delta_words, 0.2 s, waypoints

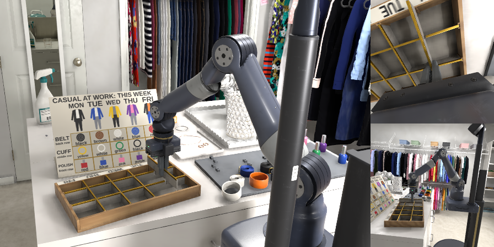R -59 615 1194, 0 100 -1, 85 0 52, 3. Base. Camera 1592, 1 34 94, 100 -3 0

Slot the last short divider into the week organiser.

R right 1 down 11 near 1 tipaway 0 close 3 B500500500
